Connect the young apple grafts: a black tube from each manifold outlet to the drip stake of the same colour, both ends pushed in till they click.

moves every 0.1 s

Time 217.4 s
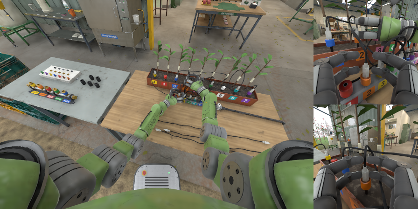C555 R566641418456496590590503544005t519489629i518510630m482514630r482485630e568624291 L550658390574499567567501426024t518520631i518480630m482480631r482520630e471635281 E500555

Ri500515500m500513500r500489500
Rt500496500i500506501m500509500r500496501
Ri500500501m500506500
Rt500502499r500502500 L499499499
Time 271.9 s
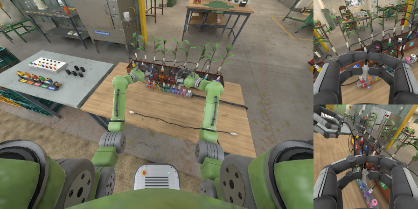C555 R534614390441526577571470564000t522496629i518508632m482511629r482487630e557623270 L486615407556521580579517441000t517508629i518495629m482488628r482512627e452624282 E500555

R443483516502504522500 L479477515507487484500
R445483512502504522500 L478479513506488486500
R449484509501504521500 L479483510505489487500
R457486505501504518500r500537466 L482487507504491489500
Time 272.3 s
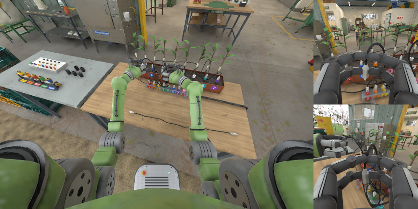C555 R512607395441507580580493560000t522496628i518508632m482510628r482488630e551625271 L477607412544504590590504456000t517508629i518495629m482488628r482512627e451625282 E500555

R467490502501503514500i500461458 L486490504503493492500
R482494500501501508500 L492493502502496496500
hold
hold
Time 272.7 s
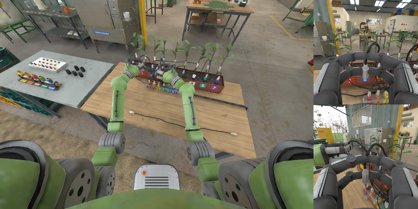C555 R506604396442500581581500558000t522496628i518508632m482510628r482488630e549625271 L474604414540500592592500460000t517508629i518495628m482488628r482512627e451625282 E500555

L501500499
R500499499500500500500i500461457
hold
hold
L501500498
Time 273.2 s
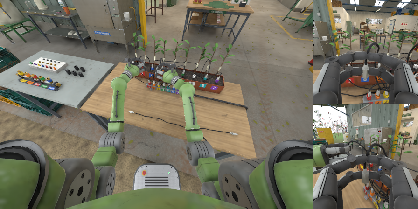C555 R506604396442500581581500558000t522496628i518507632m482510628r482488630e549625271 L474605414540500592592500460000t517508629i518495628m482488628r482512627e451625282 E500555

hold
hold
hold
R500499498
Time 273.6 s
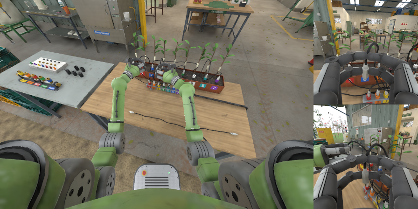C555 R506604396442500581581500558000t522496629i518507633m482510628r482488630e549625271 L474605414540500592592500460000t517508629i518495628m482488628r482512627e451625281 E500555

hold
hold
hold
hold
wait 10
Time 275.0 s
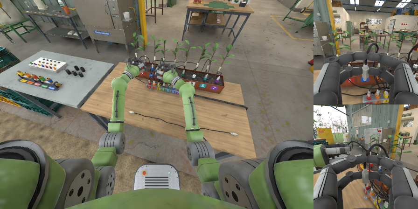C555 R506604396442500581581500558000t522496629i518507633m482510628r482488630e549625271 L474605414540500592592500460000t517508629i518495629m482488628r482512627e451625281 E500555

hold
hold
hold
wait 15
B500500499
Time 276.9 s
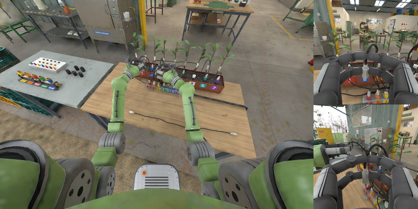C555 R506604396442500581581500558000t522496629i518507633m482510628r482488630e549625271 L474605414540500592592500460000t517508629i518495629m482488628r482512627e451625281 E500555

B501500497
B502500495
B503499494
B504499493
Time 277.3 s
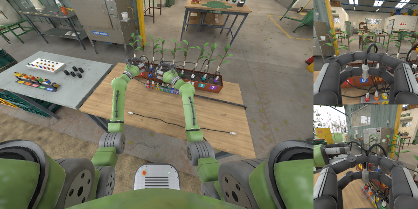C555 R506604396442500581581500558000t522496629i518507633m482510628r482488630e549625271 L474605414540500592592500460000t517508629i518495629m482488628r482512627e451625281 E500555

B504499491
B505499489
B505499488
B506499487
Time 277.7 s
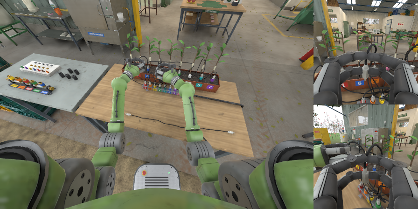C555 R506604396442500581581500558000t522496629i518507633m482510628r482488630e548625271 L474605414540500592592500460000t517508629i518495629m482488628r482512627e451625281 E500555

B506499486
B507499485
B507499484
B508498483
